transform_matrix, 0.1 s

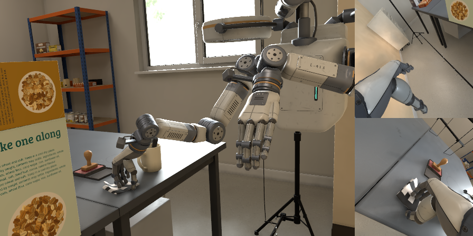R 459 -470 757, 0 3 -100, -1 -100 -3, 40, tips 15 17 124, 21 72 125, 4 72 126, -12 72 122, -27 74 109. L 531 -16 930, 0 0 -100, -100 0 0, 96, tips 15 12 123, 21 -106 124, 4 -106 125, -13 -107 122, -28 -104 102. Camera 1153 202 1136, -82 -54 -17, -54 84 -7
right matrix: 1.000 -0.007 0.000 0.459 -0.007 -1.000 0.029 -0.470 0.000 -0.029 -1.000 0.757; gripper: 0.040; thumb: 0.015 0.017 0.124; index: 0.021 0.072 0.125; middle: 0.004 0.072 0.126; ring: -0.012 0.072 0.122; little: -0.027 0.074 0.109
left matrix: 0.001 -1.000 0.000 0.531 -1.000 -0.001 0.000 -0.016 0.000 0.000 -1.000 0.930; gripper: 0.096; thumb: 0.015 0.012 0.123; index: 0.021 -0.106 0.124; middle: 0.004 -0.106 0.125; ring: -0.013 -0.107 0.122; little: -0.028 -0.104 0.102

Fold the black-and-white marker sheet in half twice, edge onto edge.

right matrix: 1.000 -0.007 -0.004 0.459 -0.007 -0.997 0.081 -0.467 -0.004 -0.081 -0.997 0.756; gripper: 0.044; thumb: 0.016 0.017 0.124; index: 0.021 0.078 0.125; middle: 0.004 0.078 0.126; ring: -0.012 0.077 0.122; little: -0.027 0.079 0.109
